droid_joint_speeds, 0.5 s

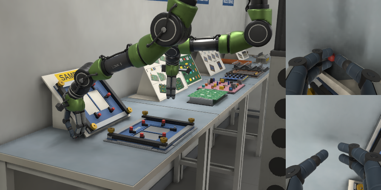R joints -7 -12 97 -40 -78 -96, 400 -250 96, 0 0 -100, -34 94 0, 17, tips 0 -18 146, 12 16 147, -12 17 147. L joints 1 15 52 15 -28 158, 587 213 16, 0 0 -100, 98 -18 0, 3, tips 0 10 145, 12 -9 147, -12 -9 147. Torso joints 825. Base. Camera -228 1308 468, 43 -88 -22, -89 -45 3

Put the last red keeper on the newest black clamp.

[0.00, 0.00, 0.00, 0.00, 0.00, 0.00, 0.86, 0.000, 0.000, 0.000, 0.000, 0.000, 0.000, 0.000, 0.000, 0.000, 0.06, -0.60, 0.93, 0.05, -0.36, -0.11, 1.00, 0.000, 0.000, 0.000, 0.000, 0.003, -0.001, 0.000, 0.000, 0.000, 0.000, 0.000, 0.000, 0.000]
